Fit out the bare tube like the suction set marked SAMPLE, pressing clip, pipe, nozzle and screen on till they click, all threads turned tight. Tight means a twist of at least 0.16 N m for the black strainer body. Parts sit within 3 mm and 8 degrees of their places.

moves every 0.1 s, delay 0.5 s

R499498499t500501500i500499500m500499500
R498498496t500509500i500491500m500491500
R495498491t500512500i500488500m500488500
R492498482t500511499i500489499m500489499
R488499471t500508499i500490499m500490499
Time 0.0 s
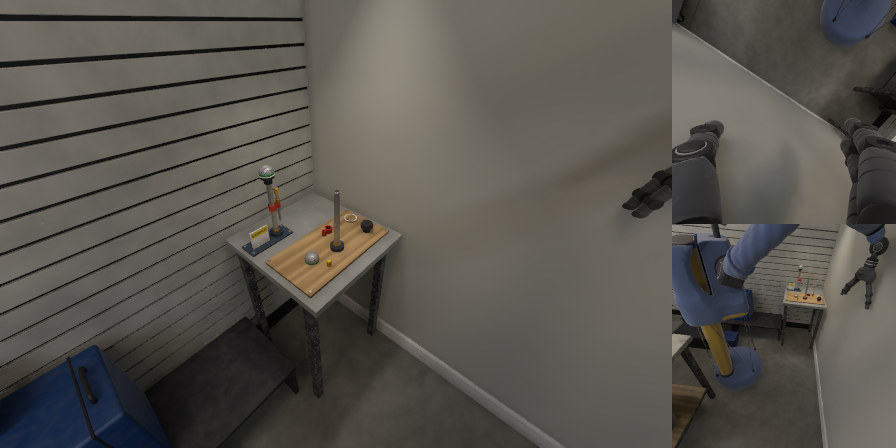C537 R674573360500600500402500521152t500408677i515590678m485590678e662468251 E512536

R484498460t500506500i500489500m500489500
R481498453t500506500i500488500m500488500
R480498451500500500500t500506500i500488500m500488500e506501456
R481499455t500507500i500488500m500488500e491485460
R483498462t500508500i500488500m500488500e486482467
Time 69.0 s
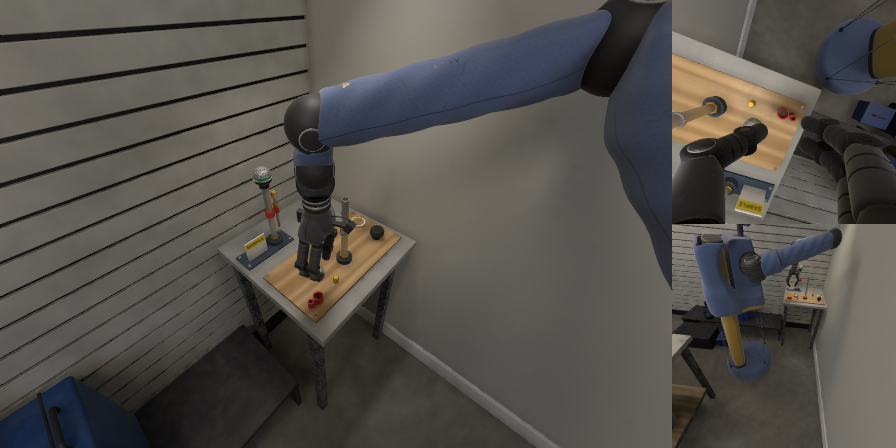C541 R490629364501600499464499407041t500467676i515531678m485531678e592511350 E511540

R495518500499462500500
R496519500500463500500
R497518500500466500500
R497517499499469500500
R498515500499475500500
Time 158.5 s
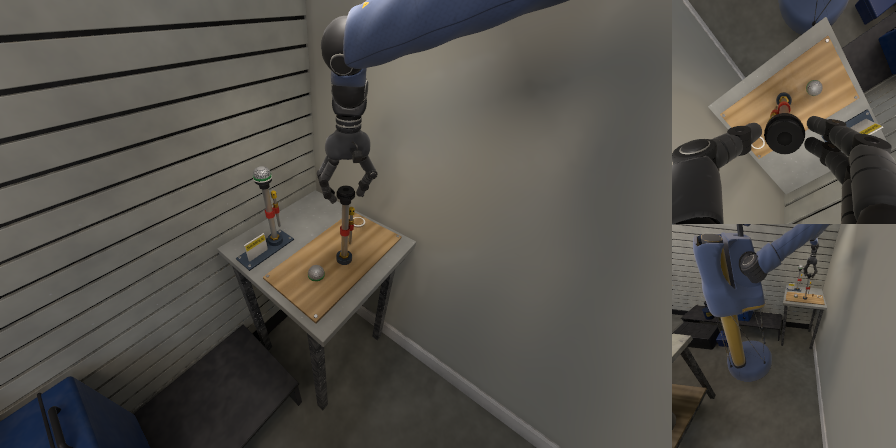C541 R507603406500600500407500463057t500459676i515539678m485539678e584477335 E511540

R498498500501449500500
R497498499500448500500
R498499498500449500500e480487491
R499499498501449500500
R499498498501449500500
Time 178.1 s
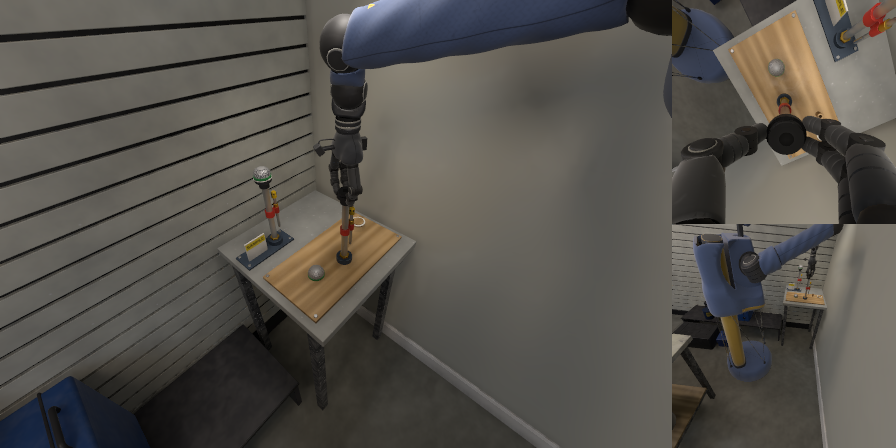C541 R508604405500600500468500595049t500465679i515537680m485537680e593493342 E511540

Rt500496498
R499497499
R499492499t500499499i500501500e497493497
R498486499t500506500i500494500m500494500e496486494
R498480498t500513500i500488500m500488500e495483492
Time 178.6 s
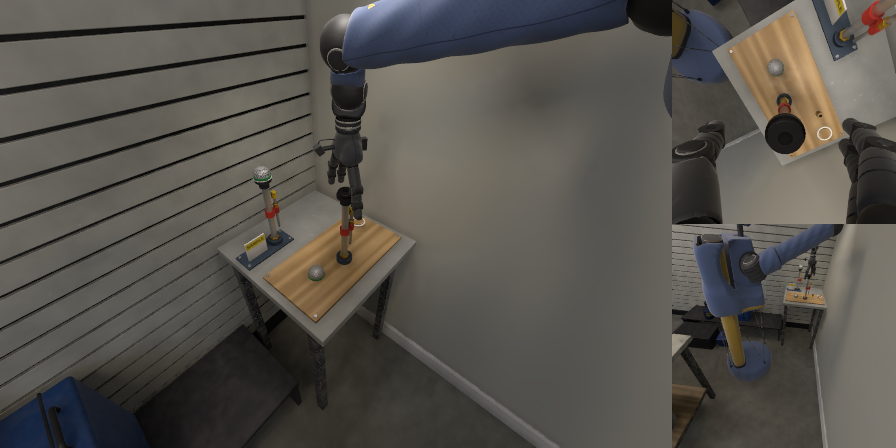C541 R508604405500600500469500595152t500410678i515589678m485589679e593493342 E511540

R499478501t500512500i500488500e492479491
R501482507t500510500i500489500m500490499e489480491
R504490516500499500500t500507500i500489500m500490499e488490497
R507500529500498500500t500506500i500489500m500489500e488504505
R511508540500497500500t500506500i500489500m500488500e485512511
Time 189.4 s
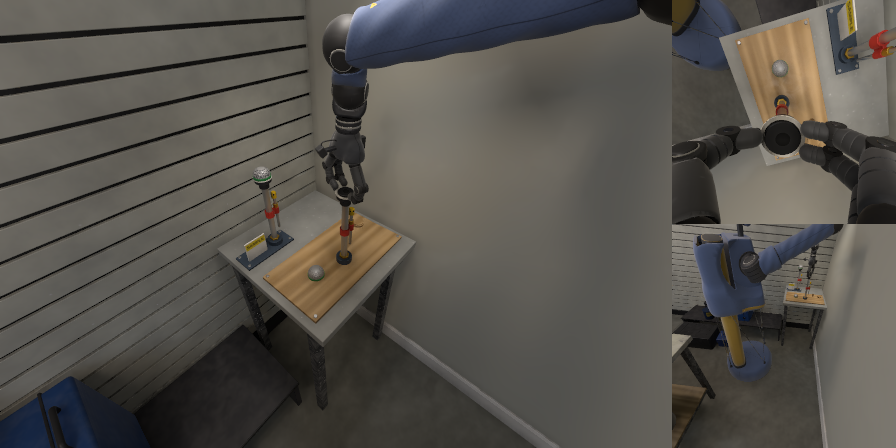C541 R506604406499600500450500587043t500463660i515528659m485529659e593490341 E511540

Rt500502500i500498500m500499501
Rt500497505i500504506m500506508
Rt500478516i500525518m500525518
Rt500458517i500549520m500548520
Rt500456511i500558514m500557514
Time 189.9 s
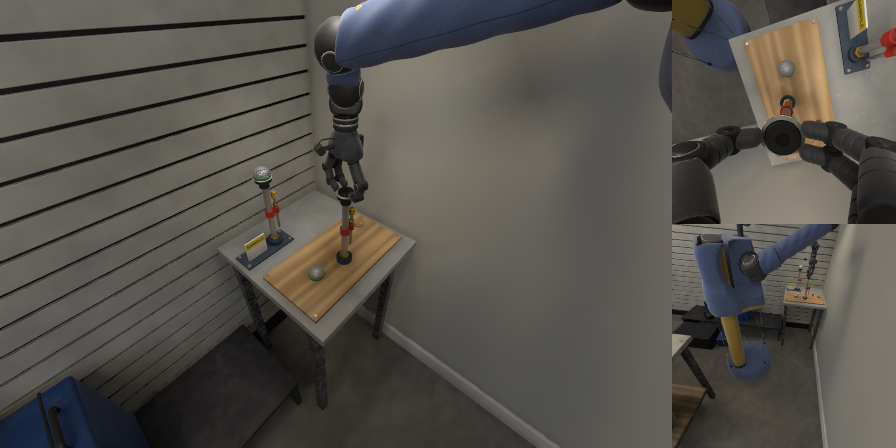C541 R507604406501600494450506586043t500463660i515528659m485529659e586487341 E511540

Rt500472502
Rt500488499i500517498
R499497498t500492498i500506499m500505499
Ri500502499
hold
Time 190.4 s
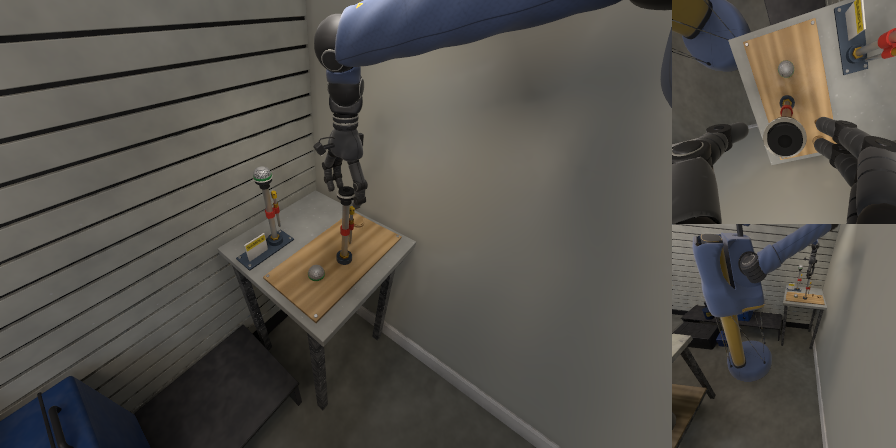C541 R507604406501600495450505587108t500432678i515563680m485564679e586487341 E511540

hold
hold
hold
hold
R499494499
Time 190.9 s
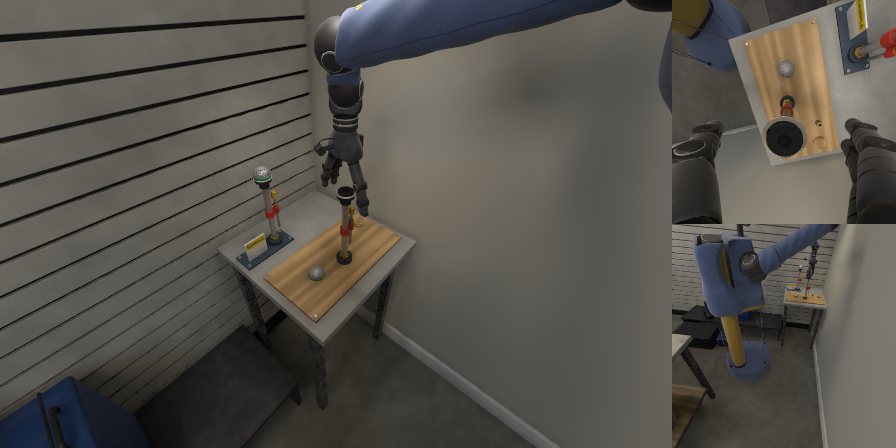C541 R507604406502600494450506586152t500408677i515590678m485591678e586487341 E511540

R499488499t500504500i500495500m500496500
R499481499t500512500i500488500m500488500
R498479499t500511500i500488500m500488500
R496482498t500510500i500489500m500489500e492488495
R494490496t500508500i500489500m500489500e490488495
R489501491t500506500i500489500m500489500e493497500
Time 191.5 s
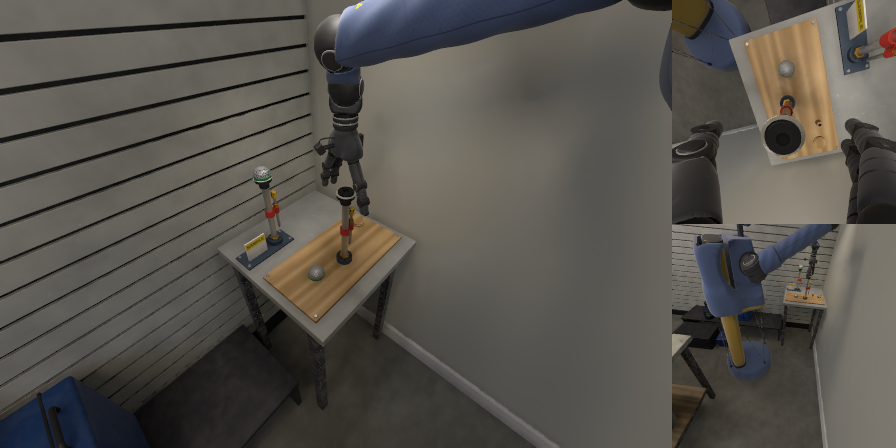C541 R507603406502600494450506586152t500408677i515590678m485591678e586487341 E511540

R484513487t500506500i500489500m500489500e496508506
R479525484501500500500t500506500i500489500m500489500e496516510
R476535482t500507500i500488500m500489500e496521513
R475540481502500501500t500508499i500488500m500489500e496525515
R477543481502500501500t500509499i500488500m500489500e496527515
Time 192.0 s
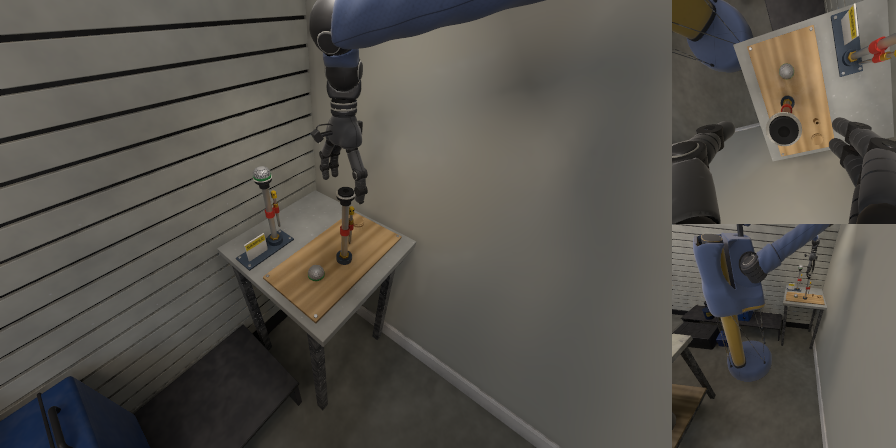C541 R505595405502600494450506587124t500424677i515571678m485572678e584481338 E511540

R480546482502500501500t500509500i500488500m500489500e494530516
R482547485502500501500t500509500i500495500m500489500e494531516
R484548488502500501500t500509500i500495500m500495500e494533516
R486549489502500501500t500509500i500496500m500495500e494534515
R490545491502500501500t500511500e495530512
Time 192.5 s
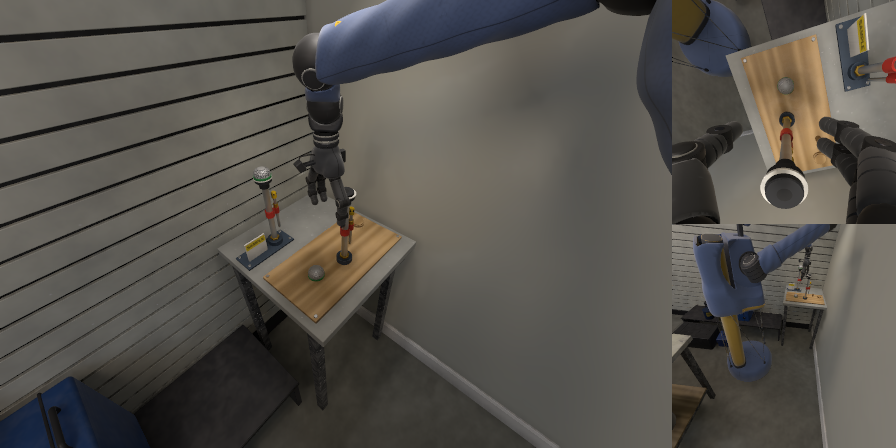C541 R493614395501600497450504587093t500437677i515552678m485554678e581491344 E511540

R493539494502500501500t500502500m500496500e496527510
R496531496t500503499i500496499m500496499e498522508
R497524497t500501500i500499500m500499500
R498516498501500501500t500505500i500498500m500498500
R499510499t500503500i500501500m500502500
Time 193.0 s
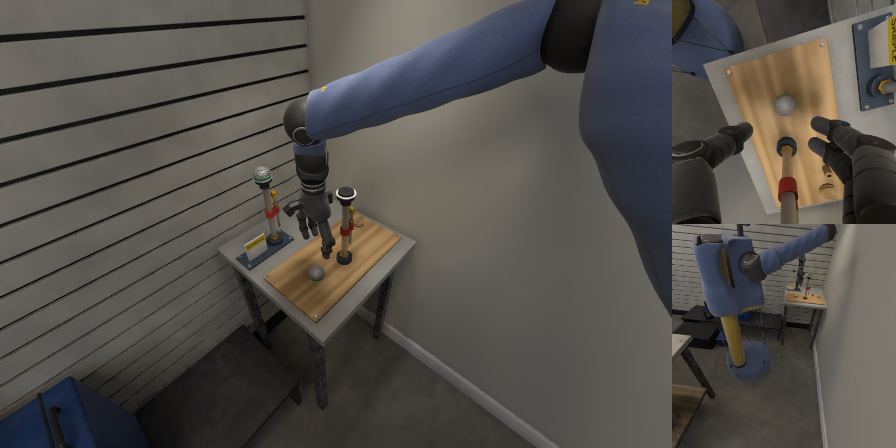C541 R486640390500600500450501587070t500451677i515543678m485543678e577506351 E511540

R499504499501500500500t500503500i500501500
R499501499t500501500
hold
hold
hold
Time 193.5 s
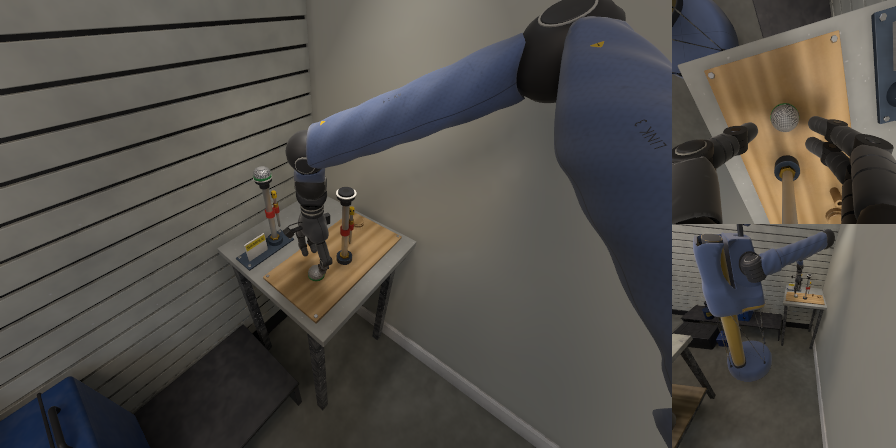C541 R485652389499600501450499587063t500455677i515541678m485540678e576514354 E511540

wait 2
R499503499
R498508499
R498516499
R499521499e495516505
R499523499e495517505
R499520499t500503500i500497500m500497500e497515504
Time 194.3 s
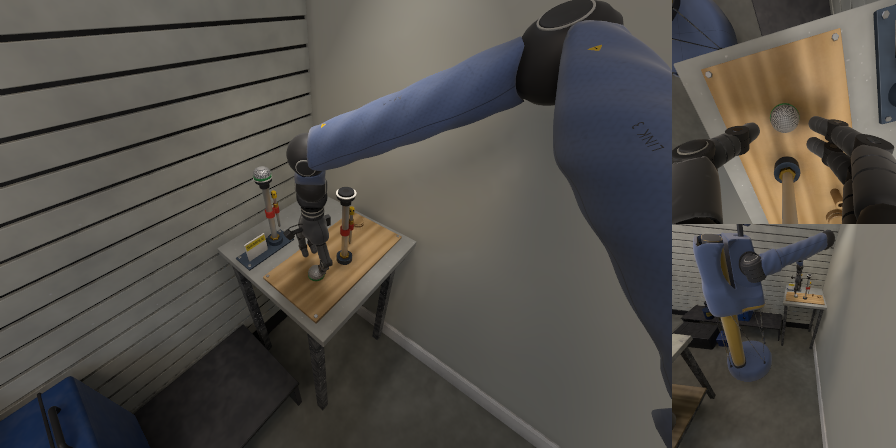C541 R485653389499600501450498587063t500456677i515542678m485542678e576515354 E511540

R499514499t500506499i500496499m500495499
R500507499t500503500i500498500m500497500
R499502499t500508499i500494499m500494499
R499500499t500499501i500500501m500500501
Rt500503501i500497501m500497501
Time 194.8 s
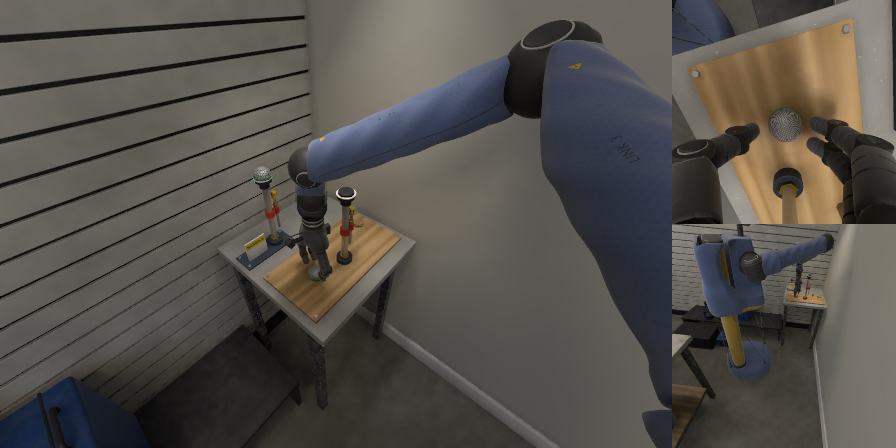C541 R485662389499600501450499587063t500456677i515542678m485542678e574521356 E511540

Rt500504501i500496501m500496501
Rt500505500i500495500m500495500
Rt500506500i500494500m500494500
Rt500501500i500494500m500499500
Rt500505499i500497499m500496499
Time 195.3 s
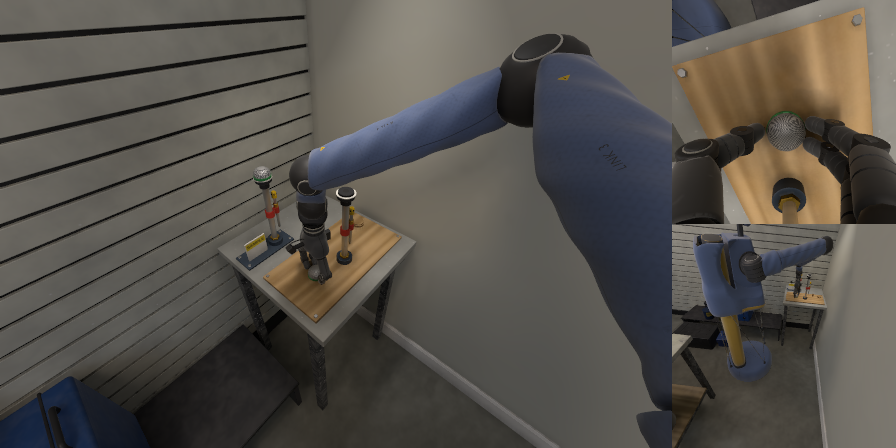C541 R485666388499600501450499587051t500463676i515537677m485537677e574524357 E511540

Rt500514496i500491497m500489497
Rt500523492i500484495m500483495
Rt500525490i500482494m500481494
Rt500525491i500481494m500480494
hold
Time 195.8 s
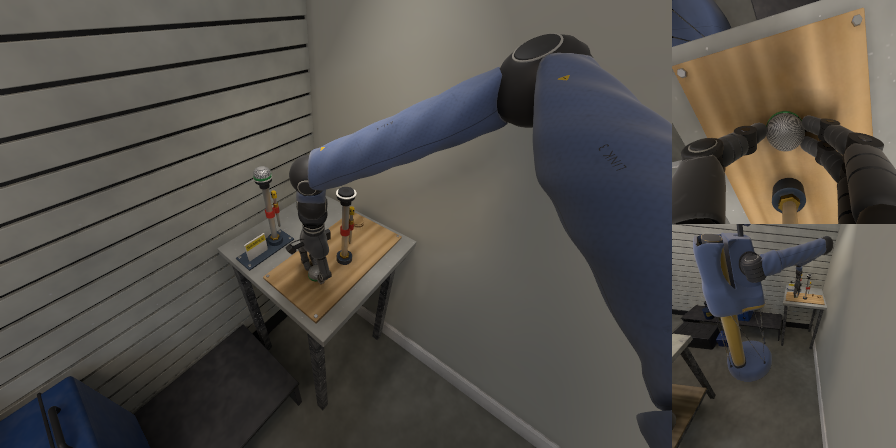C541 R485666388499600501450498587044t500466677i515532679m485533679e574524357 E511540

hold
R499494500
R499487500
R499476499
R499467499e503478494
R499456500e503472492
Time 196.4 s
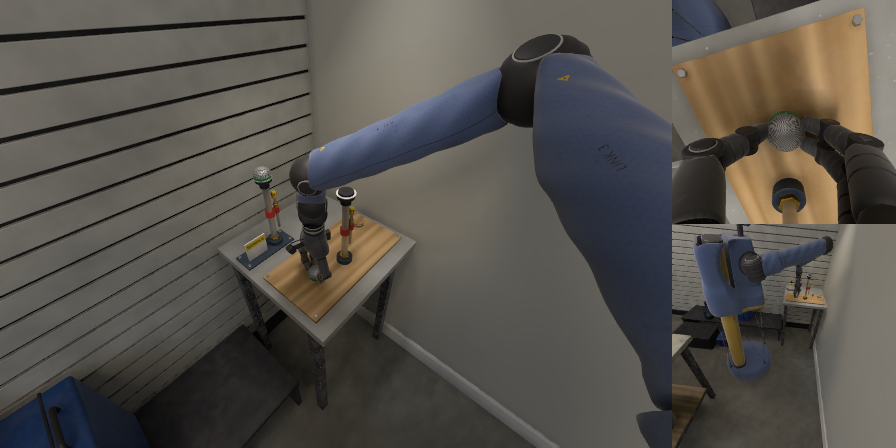C541 R485666388499600501450498587040t500469676i515531678m485532678e574524357 E511540

R499448500e505469490
R499445500e506467488
R500445500e505467487
R502445502e505469487
R503444503e506469486
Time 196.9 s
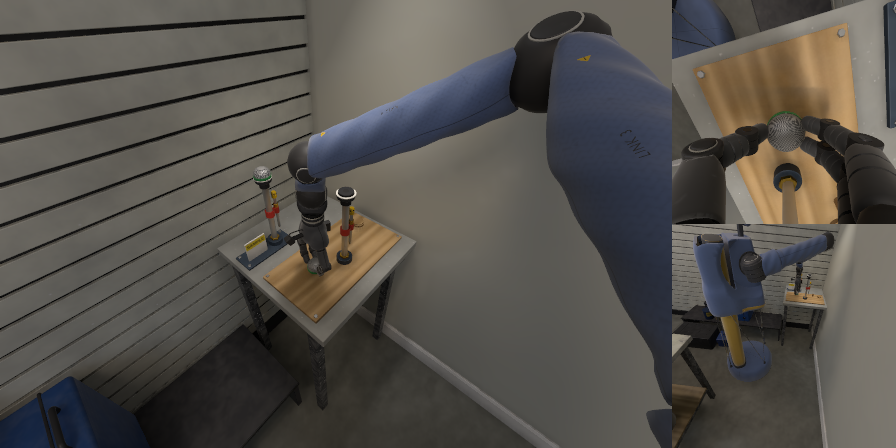C541 R485652389499600502450498587040t500469676i515531678m485532678e576514354 E511540

R505445504e506470485
R507446506499500500500e506471484
R511447508e507472484
R513448510e507474484
R518451513e507476484
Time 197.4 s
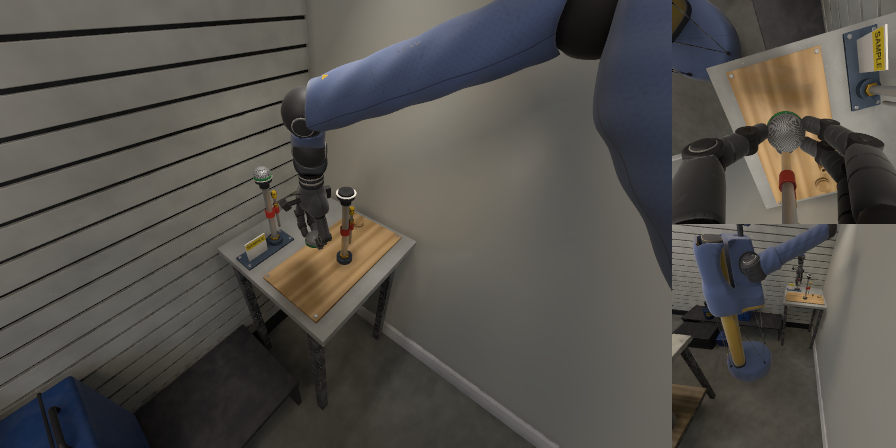C541 R486624389499600502450498587040t500469676i515531678m485532678e580496347 E511540

R522455517e508479485
R526464519e509485488
R527475519e508491492
R524489517e507497496
R519498514
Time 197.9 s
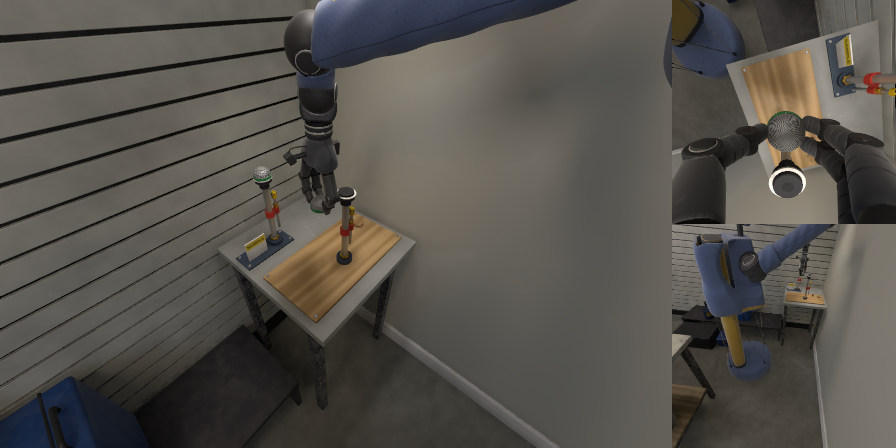C541 R493596394499600501450498587040t500469676i515531678m485532678e585481337 E511540

R511504508
R504505503
R501503500
hold
hold
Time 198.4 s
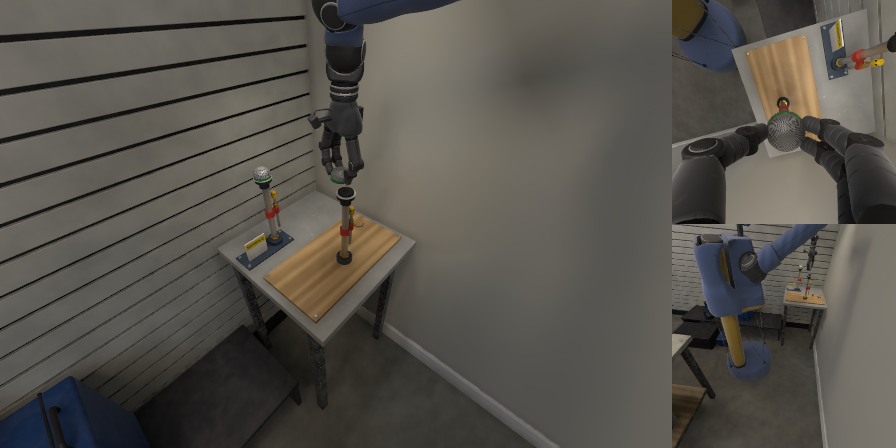C541 R506586404498600501450499587040t500469676i515531678m485532678e589476333 E511540

hold
hold
hold
hold
R498503499
R498508499
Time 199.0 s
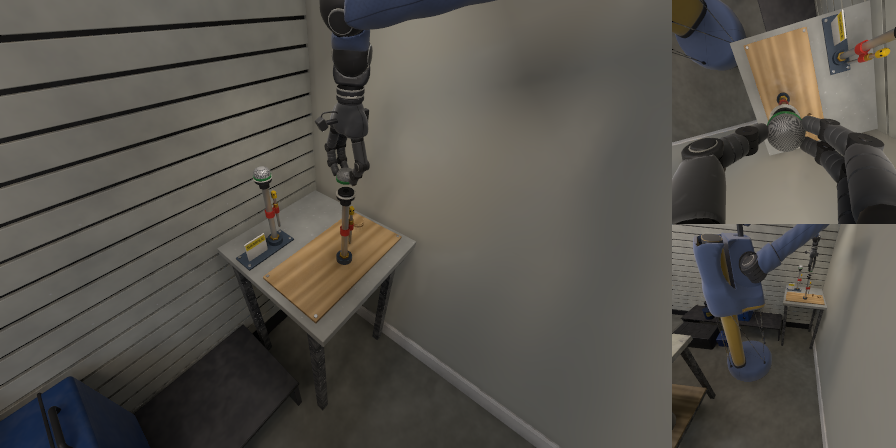C541 R508587405499600501450499587040t500469676i515531678m485532678e590477333 E511540

R499515499
R499518499
R499516498
R499511499
R499508498
R499508498
R499508499e500505503
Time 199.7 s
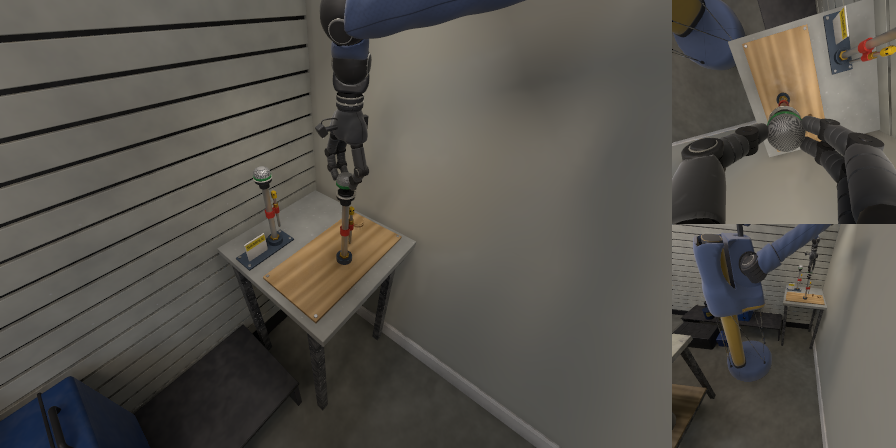C541 R508592405499600501450499587040t500469676i515531678m485532678e591479335 E511540

R499508500e500505503
R499510499e500507504
R499512499e501509505
Re501508504
R499511499
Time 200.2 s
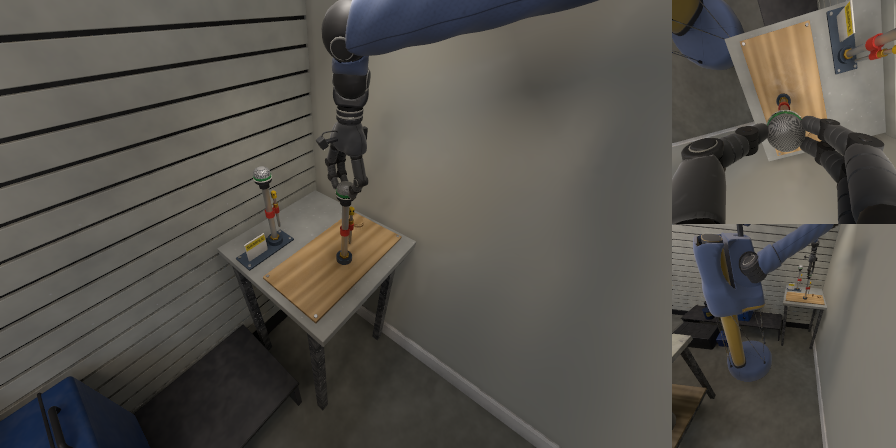C541 R508598405499600501450498587040t500469676i515531678m485532678e592483337 E511540

hold
hold
R499505499
R499499498
R499495498
R499492498
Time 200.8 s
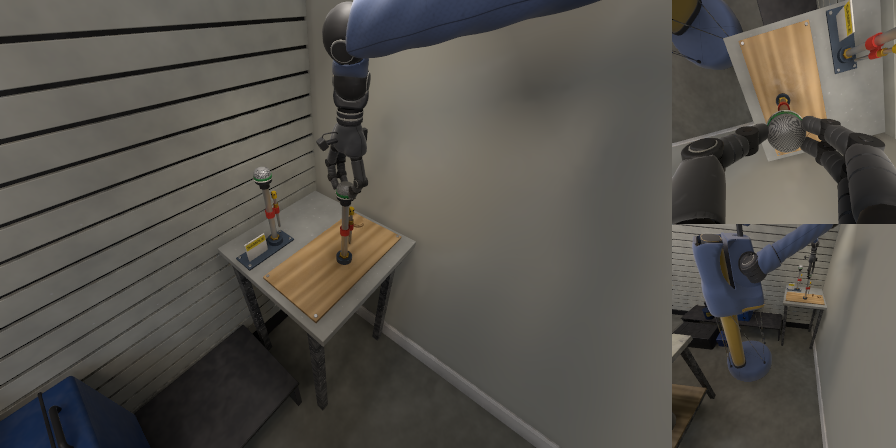C540 R508599406499600501450498587040t500470676i515532677m485532677e591483338 E511540

R498491498
hold
hold
hold
hold
R499502499
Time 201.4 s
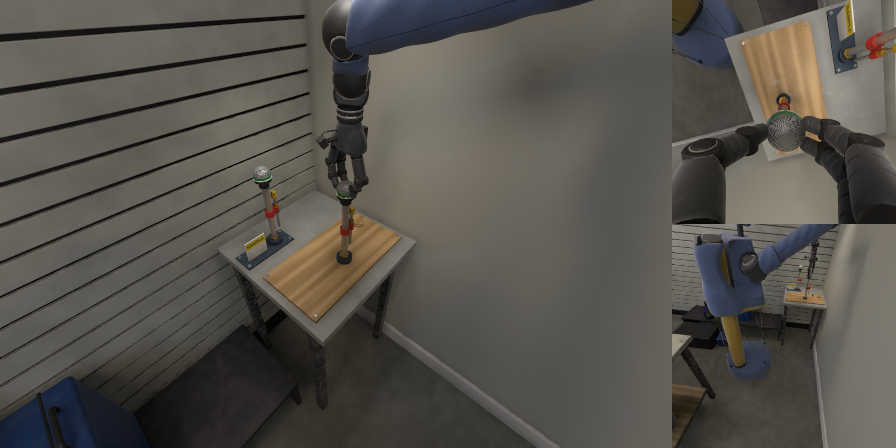C541 R508597405499600501450499587040t500469676i515531677m485532677e591482336 E511540

R499504499t500518494i500486496m500485496
R499503499t500506498i500495499m500495499
Rt500499500i500501500m500501500
Rt500498500i500502500m500502500
Rt500497500i500503500m500503500
Rt500497500i500504500m500504500
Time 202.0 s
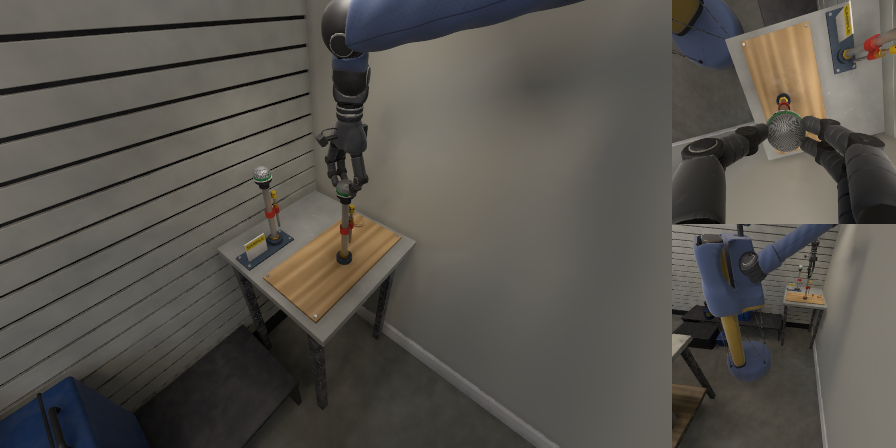C541 R508597405499600501450499587040t500469676i515531677m485532677e591482336 E511540

Rt500491500i500508500m500508500
hold
Ri500504500m500504500
hold
hold
hold
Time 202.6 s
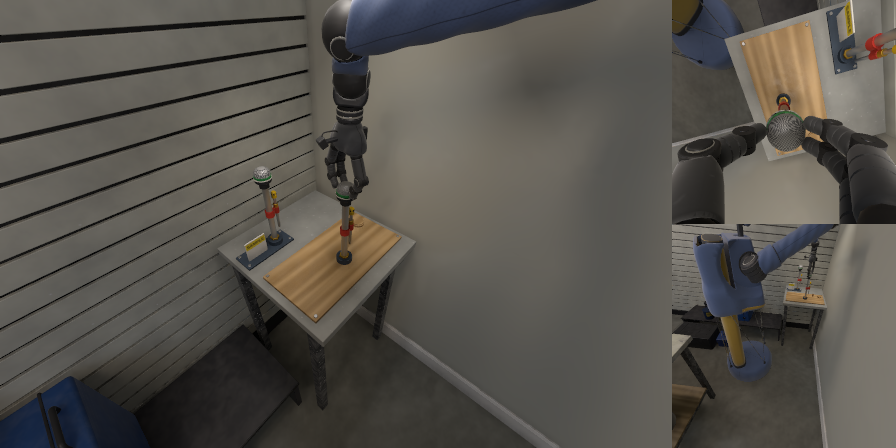C541 R508598405499600501450499587048t500465676i515535678m485536678e592483337 E511540

R499494499
R499486499t500495500i500505500m500504500e499494496
R499475498t500487500i500513500m500513500e497487493
R498466496t500486500i500514500m500513500e497483490
R497459487e499479486
R497459476m500504500e503478483
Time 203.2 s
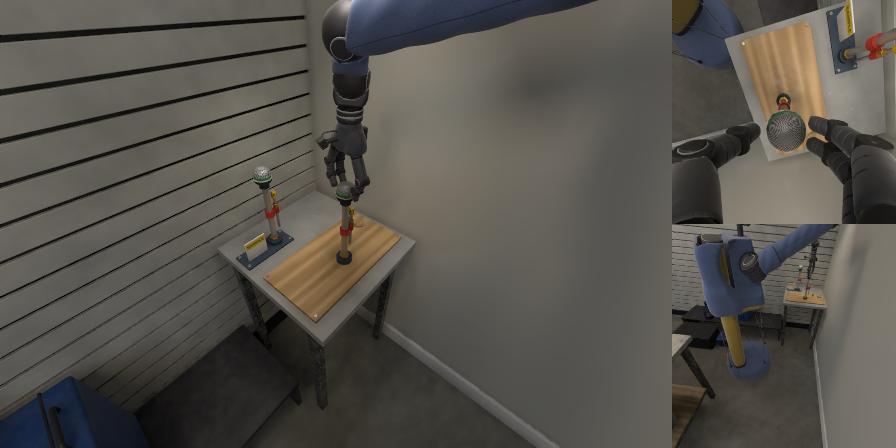C541 R508598405499600501450499587061t500458676i515541678m485542678e592483337 E511540

R497464466499500499500e506480483
R497473462e504477480
R496482465e500475479
R496487471499500499500e500481483
R497492479e502492492
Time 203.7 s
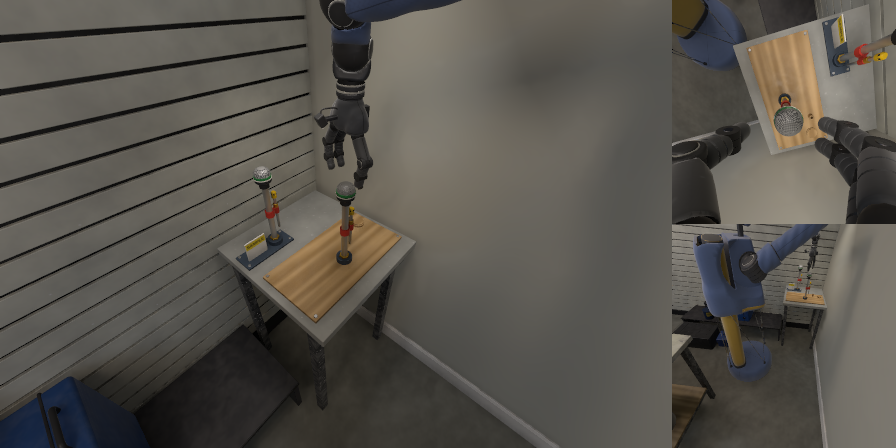C541 R507582401499600501450498587088t500444676i515555678m485554678e591475331 E511540

R498496487e503498498
Re501500500
hold
hold
hold
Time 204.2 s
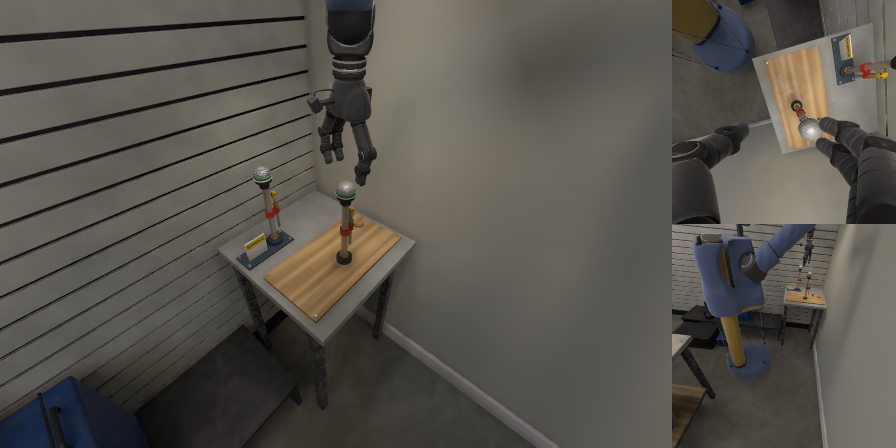C541 R506571385500600501450499587090t500443676i515555678m485555678e594462321 E511540

hold
hold
hold
hold
hold
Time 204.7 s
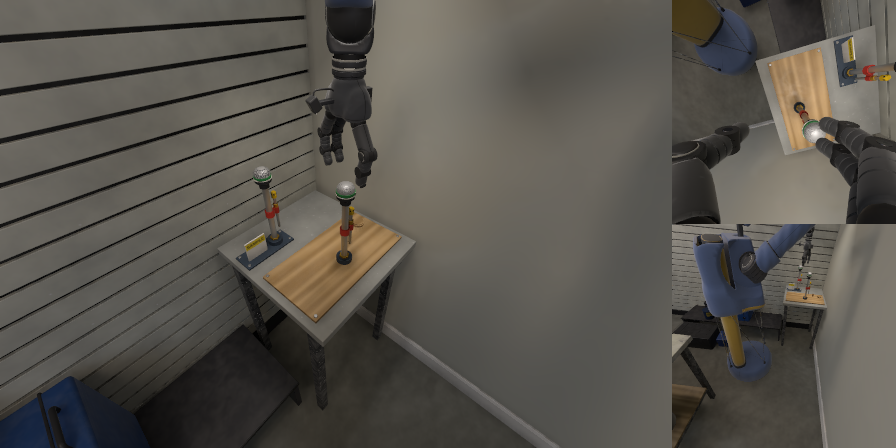C541 R506571383500600500450500587090t500443676i515555678m485555678e595461319 E511540

hold
hold
hold
hold
hold
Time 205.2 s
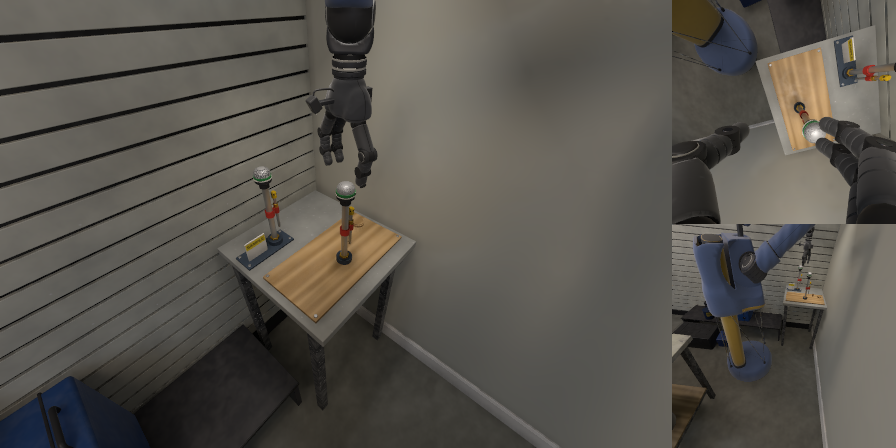C541 R506571383500600500450500587090t500443676i515555678m485555678e595461319 E511540

hold
hold
hold
hold
hold
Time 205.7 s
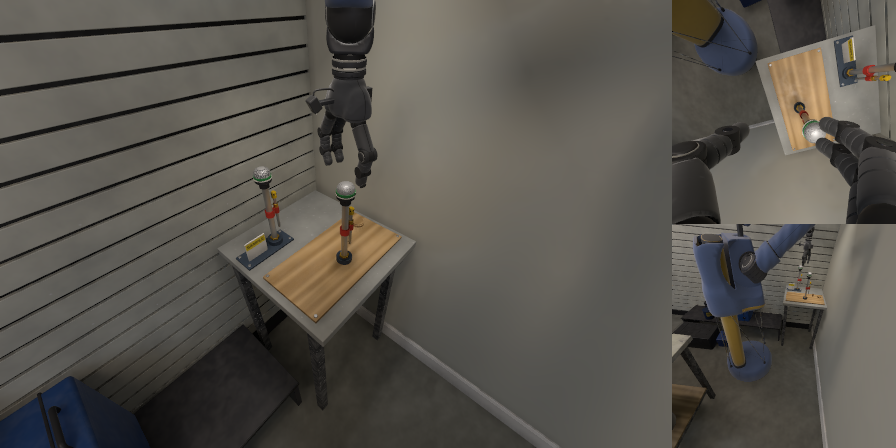C541 R506571383500600500450500587090t500443676i515555678m485555678e595461319 E511540

done
